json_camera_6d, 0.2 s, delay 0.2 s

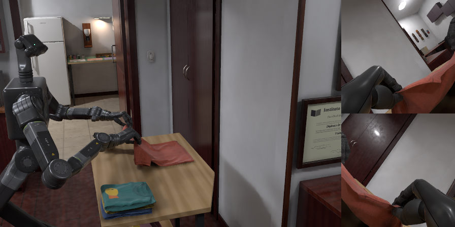R -178 145 1842, 52 51 69, 53 -82 21, 0, tips 15 41 124, 21 52 126, 4 48 126, -12 46 122, -28 48 109. L -241 76 2075, 70 72 1, -68 66 33, 0, tips 12 -44 124, 21 -52 126, 2 -52 126, -13 -47 122, -28 -49 109. Base. Camera 834, -3 -95 -30
{"right": {"position": [-0.178, 0.145, 1.842], "rotation": [-0.671, -0.259, 0.694, 0.532, -0.820, 0.209], "gripper": 0.000, "thumb": [0.015, 0.041, 0.124], "index": [0.021, 0.052, 0.126], "middle": [0.004, 0.048, 0.126], "ring": [-0.012, 0.046, 0.122], "little": [-0.028, 0.048, 0.109]}, "left": {"position": [-0.241, 0.076, 2.075], "rotation": [-0.228, 0.233, -0.945, -0.682, 0.655, 0.326], "gripper": 0.000, "thumb": [0.012, -0.044, 0.124], "index": [0.021, -0.052, 0.126], "middle": [0.002, -0.052, 0.126], "ring": [-0.013, -0.047, 0.122], "little": [-0.028, -0.049, 0.109]}, "base": [0.000, 0.000, 0.000]}

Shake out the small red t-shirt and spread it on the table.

{"right": {"position": [-0.185, 0.143, 1.839], "rotation": [-0.672, -0.257, 0.695, 0.528, -0.824, 0.206], "gripper": 0.000, "thumb": [0.020, 0.080, 0.101], "index": [0.019, 0.028, 0.114], "middle": [0.005, 0.035, 0.119], "ring": [-0.012, 0.046, 0.122], "little": [-0.028, 0.048, 0.109]}, "left": {"position": [-0.247, 0.074, 2.073], "rotation": [-0.228, 0.237, -0.945, -0.677, 0.659, 0.328], "gripper": 0.000, "thumb": [0.021, -0.083, 0.101], "index": [0.019, -0.026, 0.114], "middle": [0.005, -0.039, 0.119], "ring": [-0.013, -0.047, 0.122], "little": [-0.028, -0.050, 0.109]}, "base": [-0.078, 0.000, 0.002]}
